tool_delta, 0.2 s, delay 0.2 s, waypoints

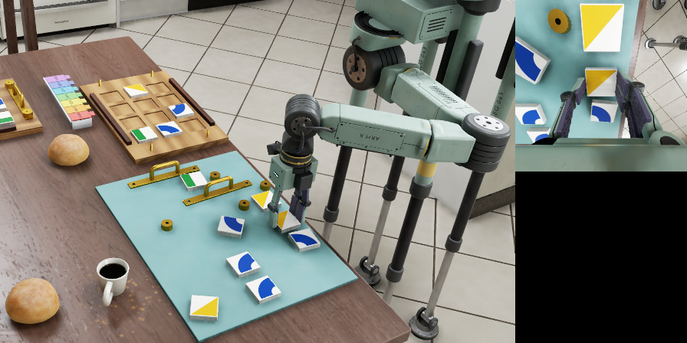R 166 953 1165, 0 100 0, 85 0 53, 49. Base. Camera 986, 7 59 81, 99 -11 0

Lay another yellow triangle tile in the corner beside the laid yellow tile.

R500500500500500500495 B499500500
